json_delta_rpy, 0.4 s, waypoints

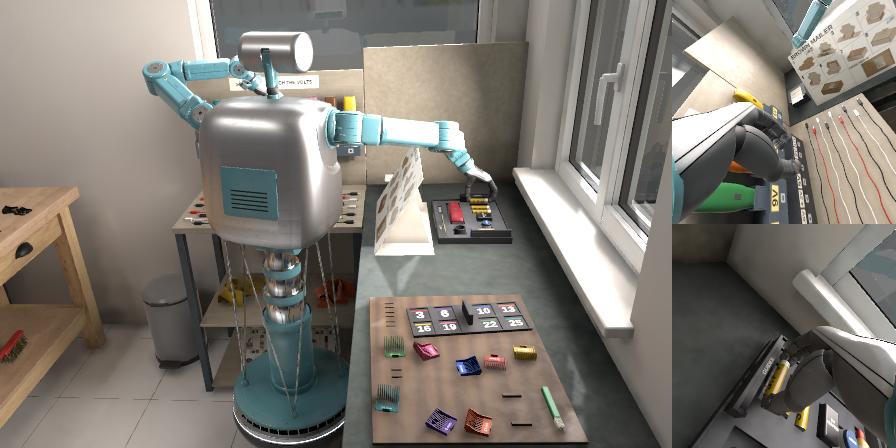R 525 -575 43, 1 1 -100, 27 -96 -1, 60, tips 15 9 124, 21 84 126, 4 84 125. L 372 160 353, 0 0 -100, -58 82 0, 30, tips 15 -24 125, 21 -69 125, 4 -69 125. Base. Camera -1421 -756 878, 84 33 -44, 34 -94 -5

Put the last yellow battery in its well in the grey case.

{"right": {"position": {"x": -1.2, "y": 0.1, "z": -2.6}, "rotation": {"roll": 0.0, "pitch": -0.1, "yaw": 0.0}, "grip": 0.47, "thumb": {"thumb_x": -0.3, "thumb_y": 13.9, "thumb_z": -1.0}, "index": {"index_x": 0.5, "index_y": -7.6, "index_z": 0.0}, "middle": {"middle_x": 0.3, "middle_y": -6.0, "middle_z": -0.8}}, "left": {"position": {"x": 0.0, "y": 0.0, "z": -0.1}, "rotation": {"roll": -0.1, "pitch": 0.1, "yaw": -0.5}, "thumb": {"thumb_x": 0.1, "thumb_y": 0.7, "thumb_z": 0.1}, "index": {"index_x": 0.0, "index_y": 0.6, "index_z": 0.0}, "middle": {"middle_x": 0.0, "middle_y": -0.1, "middle_z": 0.0}}, "base": {"forward": 0.3, "left": -0.1, "turn_left": 0.0}}
